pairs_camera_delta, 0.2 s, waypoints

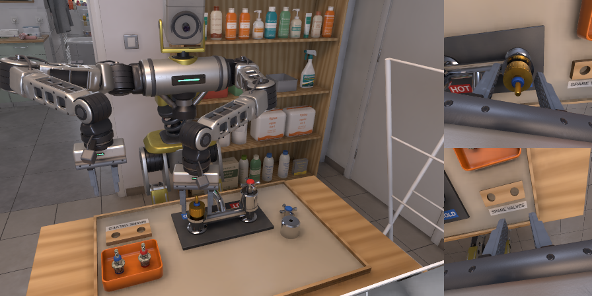R -287 99 781, -2 90 44, -94 13 -31, 36. L -66 158 829, -2 90 44, -100 -2 -2, 56. Base. Camera 1437, 2 -90 -44

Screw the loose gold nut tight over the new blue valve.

R: position x=+0 y=-1 z=+1 | L: position x=+0 y=+0 z=+1 rotation rx=+0.0 ry=+0.5 rz=+0.1 | base forward=+0 left=+0 turn_left=+0.0
